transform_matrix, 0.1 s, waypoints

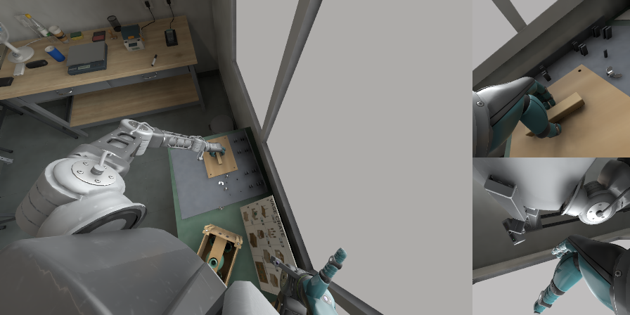R 255 -161 706, 67 20 72, -68 -23 70, 96, tips 15 -12 123, 21 106 124, 4 106 125, -13 107 122. L 398 410 34, 0 -1 -100, -88 47 -1, 40, tips 15 -19 124, 23 -74 125, 6 -74 125, -10 -40 66. Base. Head 45 69. Camera 200 39 1014, 26 26 -93, 71 -71 0
right matrix: -0.309 -0.678 0.667 0.255 0.951 -0.233 0.204 -0.161 0.018 0.697 0.717 0.706; gripper: 0.096; thumb: 0.015 -0.012 0.123; index: 0.021 0.106 0.124; middle: 0.004 0.106 0.125; ring: -0.013 0.107 0.122
left matrix: -0.466 -0.885 0.004 0.398 -0.885 0.466 -0.007 0.410 0.004 -0.007 -1.000 0.034; gripper: 0.040; thumb: 0.015 -0.019 0.124; index: 0.023 -0.074 0.125; middle: 0.006 -0.074 0.125; ring: -0.010 -0.040 0.066
base: 0.000 0.000 0.000
head: 0.784 1.200

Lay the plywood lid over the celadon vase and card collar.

right matrix: -0.310 -0.668 0.676 0.255 0.950 -0.232 0.206 -0.161 0.019 0.707 0.707 0.706
left matrix: -0.466 -0.885 0.004 0.398 -0.885 0.466 -0.006 0.410 0.004 -0.006 -1.000 0.034; gripper: 0.037; thumb: 0.015 -0.023 0.124; index: 0.023 -0.071 0.125; middle: 0.006 -0.071 0.125; ring: -0.010 -0.040 0.067
head: 0.765 1.198
